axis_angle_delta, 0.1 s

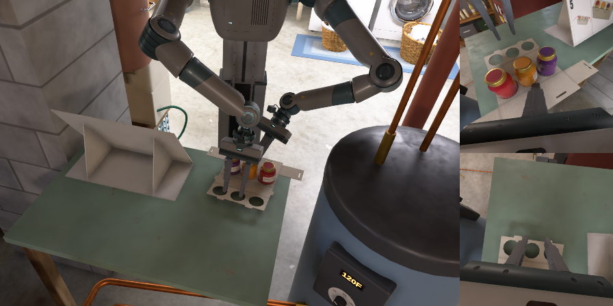R 697 -23 76, 33 -12 -94, -30 -95 1, 44. L 493 48 18, 56 -50 -66, -67 -75 0, 0. Base. Camera 1497 -34 951, -75 -1 -67, -4 100 3

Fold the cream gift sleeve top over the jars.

right position: 3.1 -0.1 -3.0; rotation: 0.36 0.93 0.00 12.4
left position: -0.1 0.1 -0.7; rotation: 0.62 0.77 0.13 0.9; gripper: 0.0
base: 0.0 0.0 0.0
